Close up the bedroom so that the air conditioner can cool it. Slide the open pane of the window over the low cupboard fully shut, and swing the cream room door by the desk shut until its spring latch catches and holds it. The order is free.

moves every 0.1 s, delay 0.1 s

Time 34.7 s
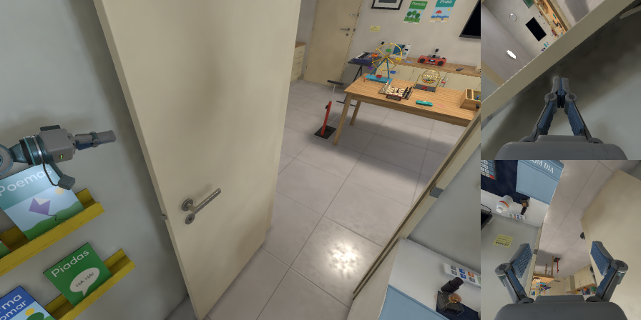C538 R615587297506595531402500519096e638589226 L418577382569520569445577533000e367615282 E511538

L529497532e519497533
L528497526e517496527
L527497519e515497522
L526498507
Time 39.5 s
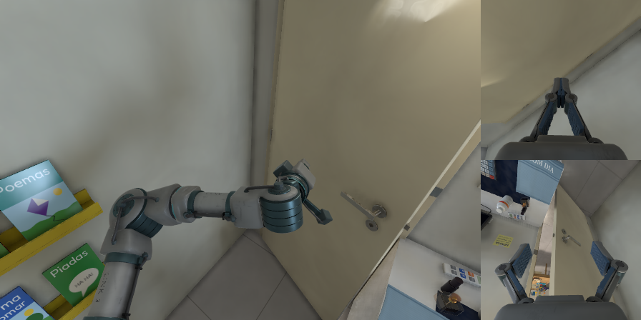C538 R614587296506595531402500519096e637589226 L534589356539529587435576504000e436597327 E511538

L448497478497493502500e472495495
L452496480497493502500e475495495
L460497483497494502500e478491493
L475498490498496501500e485491494
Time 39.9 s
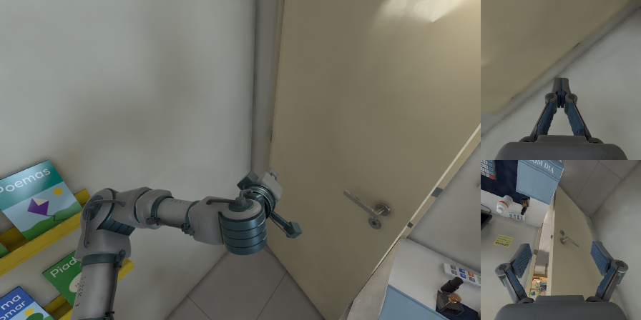C538 R614587296506595531402500519096e637589226 L514588347530533590433574496000e425595325 E511538

Le495495497
L497498500
hold
hold
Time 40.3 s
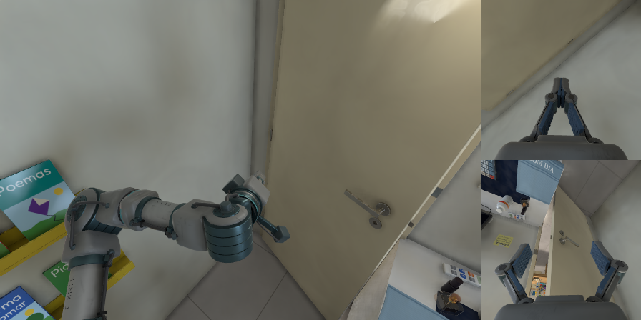C538 R615587296506595531402500519096e637589226 L510588346528534590433574493000e423593324 E511538

hold
L497499499
L496499499
L496499499
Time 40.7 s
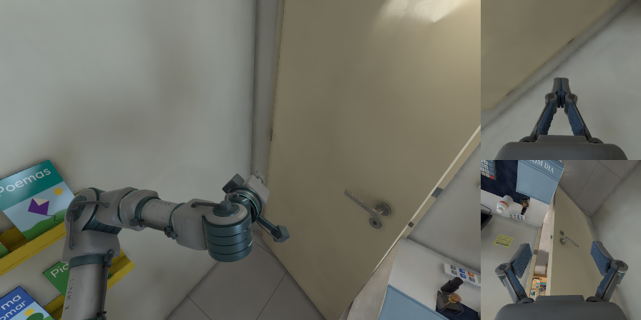C538 R615587296506595531402500519096e637589226 L510588346528534590433573493000e423593324 E511538

hold
hold
hold
B504502496
B512505486
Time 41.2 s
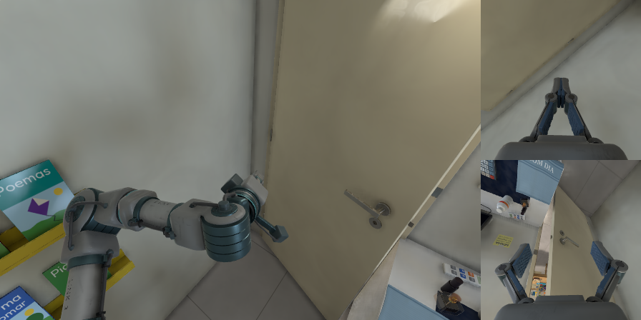C538 R615587296506595531402500519096e637589226 L510588346528534590433573493000e423593325 E511538

B522509474
B533512462
B542516451
B550518443
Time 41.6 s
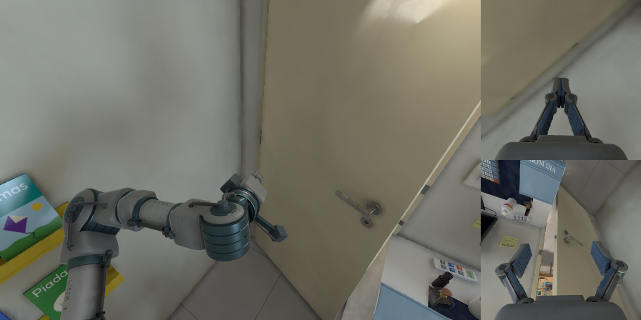C537 R614587297506595532402500519096e635589227 L509588347528534590432573493000e422594330 E511538

B556520436
B561521431
B562521429
B562521429
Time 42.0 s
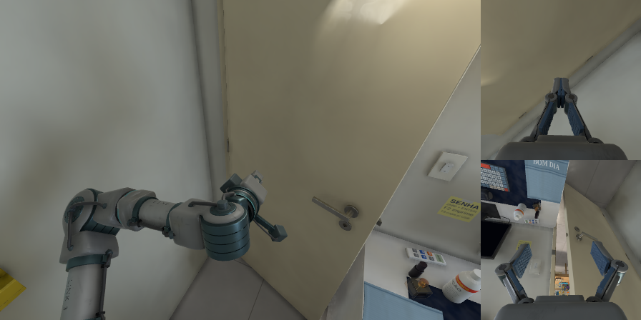C538 R615587297506595531402500519096e637589226 L510588346528534590433574493000e425593330 E511538

B560520431
B556519437
B549517444
B541515453
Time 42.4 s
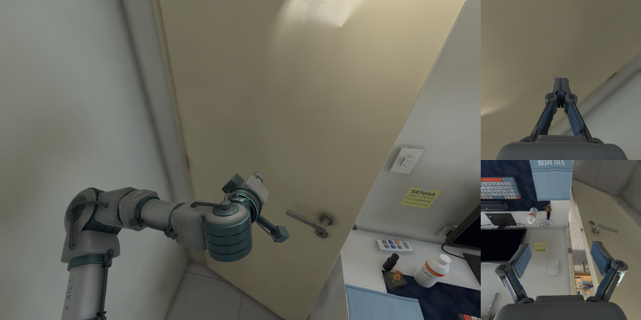C538 R615587296506595531402500519096e638589224 L510588346528535590433574492000e426593327 E511538

B532512463
B521509475
B510504488
hold
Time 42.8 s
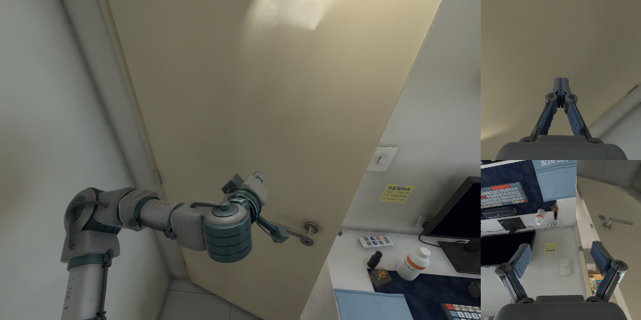C538 R615587295506595531402500519096e638589224 L510588345528535590433573492000e424593322 E511538

hold
hold
hold
hold
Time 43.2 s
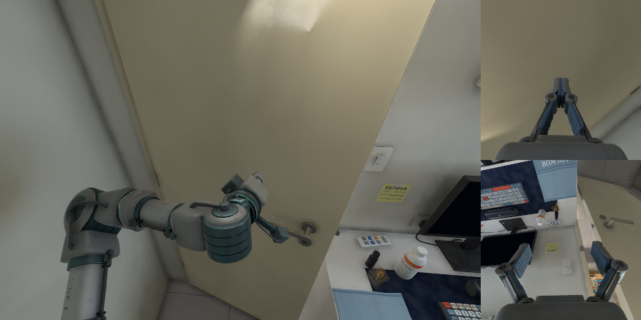C538 R615587296506595531402500519096e637589226 L510588346528534590432573493000e423593324 E511538

hold
hold
hold
hold
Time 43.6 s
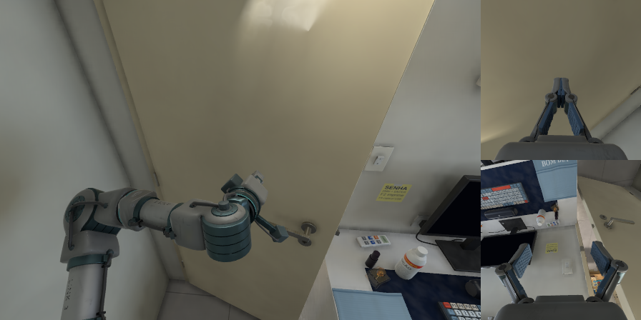C538 R615587296506595531402500519096e637589226 L510588346528534590433573493000e422593324 E511538

L500503512501499500500
L501508525502498499500
L501511532503498499500
L501512535504498499500e498514503
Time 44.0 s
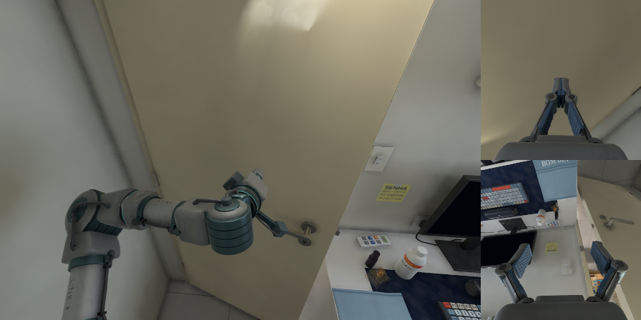C538 R615587296506595531402500519096e637589226 L510591353526533591433574493000e422598325 E511538

L501512535505498499500e499514503
L501511534504498499500e500513503
L501509531504498499500
L502508527503498499500
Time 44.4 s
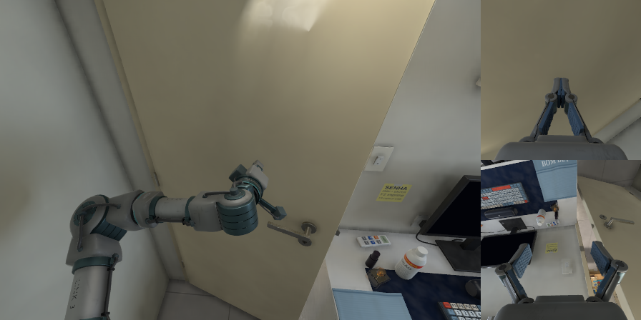C538 R615587296506595531402500519096e637589226 L512596369523528593434575494000e422603326 E511538

L504504524502499499500
L506502522
L506500518e508501502
L506498517
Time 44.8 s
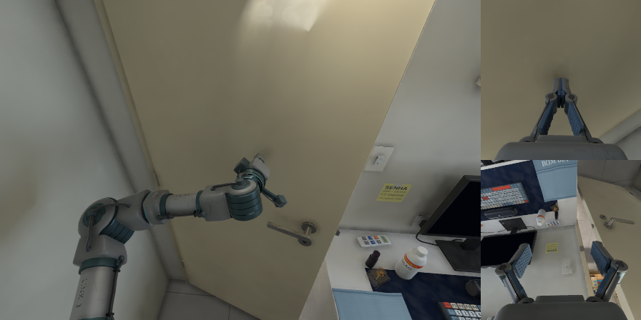C538 R615587296506595531402500519096e637589225 L515599379522526594435576495000e425605327 E511538

L506497518
L507498520
L509498527
L510499531e517501503
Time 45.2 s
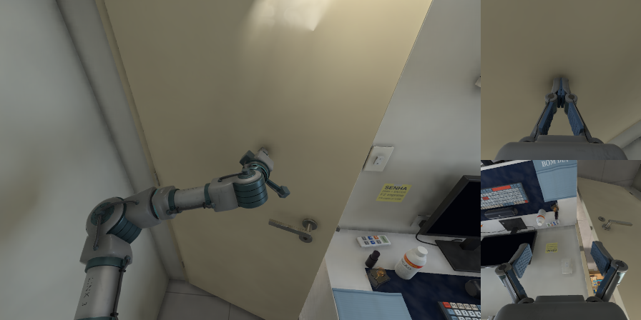C538 R615587296506595531402500519096e637589226 L518598388522525594435576495000e430606329 E511538

L510500534e517499502
L509499534e518500502
L507499532e519501502
L505498528
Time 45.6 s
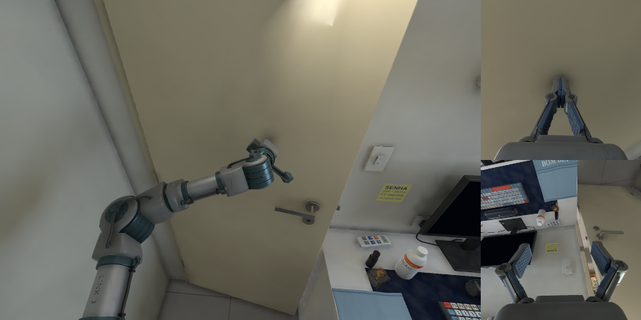C538 R615587296506595531402500519096e637589225 L523599403522526594435576495000e437605329 E511538

L503498523
L502497520
L501498516
L500498513
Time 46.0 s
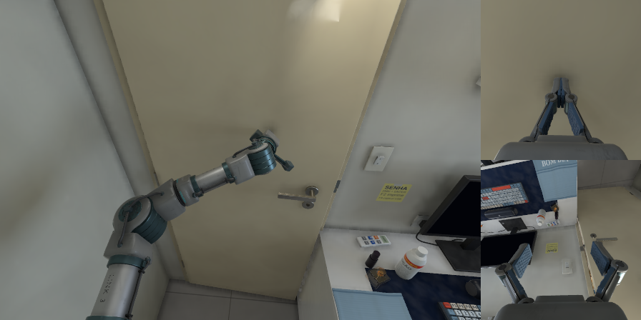C538 R614587296506595531402500519096e637589225 L525599414522525594435576495000e442606329 E511538

L500498513
L500498515
L500498514
L500498514e514496499
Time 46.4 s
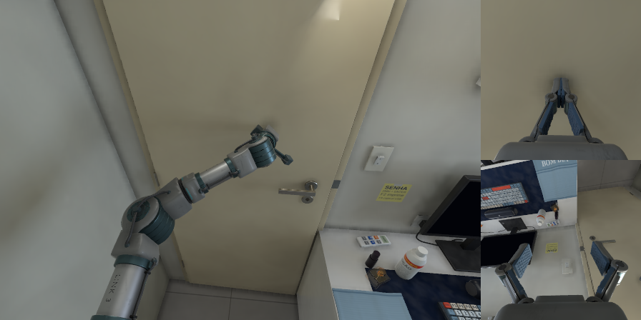C538 R614587296506595531402500519096e637589226 L526599420522525594435576495000e447606330 E511538

L500499512
hold
hold
hold
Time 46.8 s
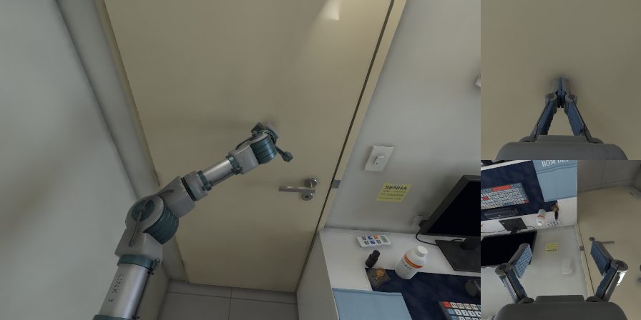C538 R615587297506595531402500519096e637589227 L526598423522525594435576495000e448605330 E511538

L497496491500500500540
L493493477500500500540
L490489463500500500540
L488486454500500500540e477494499
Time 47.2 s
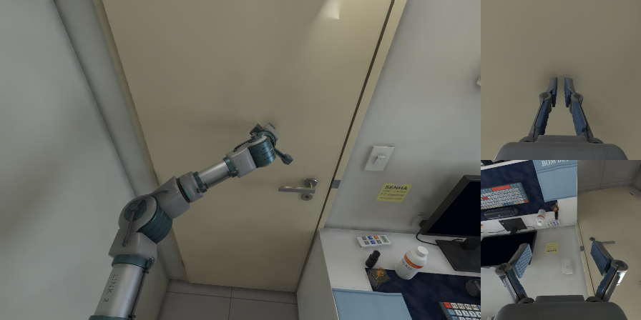C538 R614587296506595531402500519096e636589225 L524596413522525594435576495031e440605328 E511538

L488485451500500500540e477491497
L488486454500500500540e482492497
L490489463500500500527e489494498
L493492471e493494498
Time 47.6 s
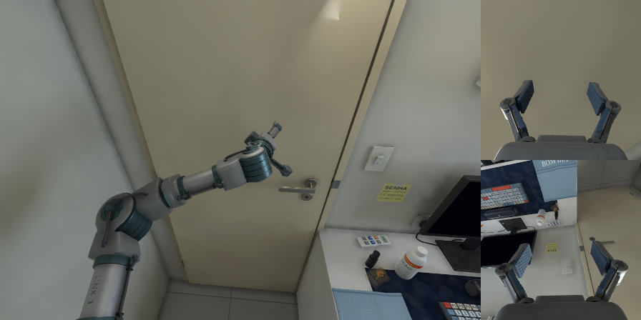C538 R614587296506595531402500519096e637589226 L520591396522524594435576496096e432602328 E511538

L495494483
L498497492
hold
hold
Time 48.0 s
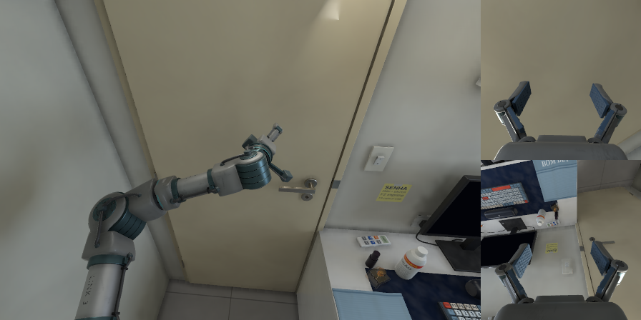C538 R615587296506595531402500519096e637589225 L519590391522524594435576496096e430601327 E511538

hold
hold
hold
hold
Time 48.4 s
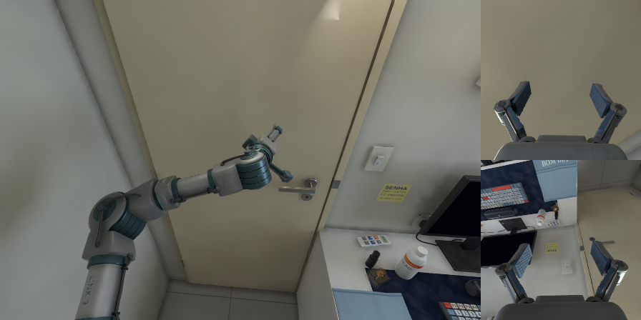C538 R615587296506595531402500519096e637589225 L519590391522524594435576496096e430601327 E511538

hold
hold
hold
hold
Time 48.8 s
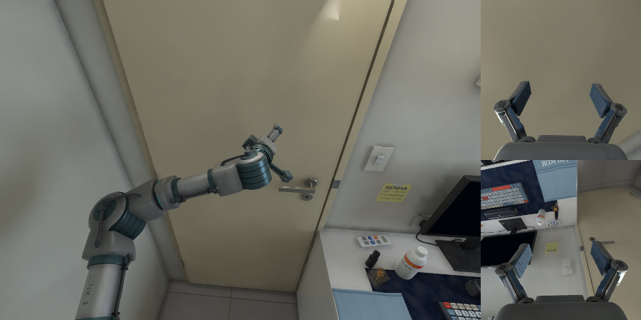C538 R615587296506595531402500519096e637589225 L519590391522524594435576496096e430601327 E511538

done
